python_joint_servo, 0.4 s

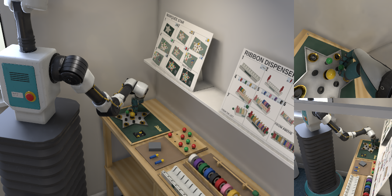R joints 28 14 63 32 -60 -36, 576 -305 53, 0 -1 -100, 91 41 0, 16, tips 14 31 125, 24 62 125, 7 62 125, -10 42 58, -22 41 52. Torso joints 447. Base. Camera -1188 -743 1160, 85 18 -49, 21 -98 1
arm.servo_j([0.497, 0.241, 1.094, 0.561, -1.050, -0.625])
arm.gripper.move(0.016)
arm.move_thumb(0.014, 0.031, 0.125)
arm.move_index(0.024, 0.062, 0.125)
arm.move_middle(0.007, 0.062, 0.125)
arm.move_ring(-0.010, 0.042, 0.058)
arm.move_little(-0.022, 0.041, 0.052)
torso.move(0.447)
base.move(0.000, 0.000, 0.000)

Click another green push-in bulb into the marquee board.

arm.servo_j([0.498, 0.239, 1.079, 0.564, -1.038, -0.633])
arm.gripper.move(0.000)
arm.move_thumb(0.016, 0.046, 0.119)
arm.move_index(0.023, 0.056, 0.124)
arm.move_middle(0.006, 0.054, 0.122)
arm.move_ring(-0.011, 0.042, 0.058)
arm.move_little(-0.021, 0.040, 0.053)
